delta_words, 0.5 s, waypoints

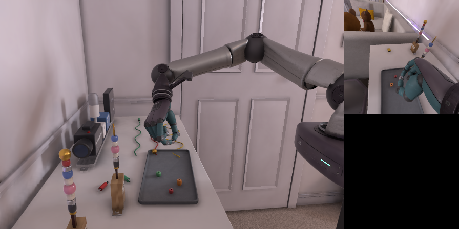R 2 274 629, 37 91 -20, -49 0 -87, 3, tips 18 33 106, 18 59 108, 7 43 67, -10 41 59, -22 41 54. Base. Camera 401, 0 28 96, 100 0 0

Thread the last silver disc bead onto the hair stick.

R left 46 up 54 near 28 cw 24 close 3t500501499i500497499m500500500r500500500l501499501 B500500500
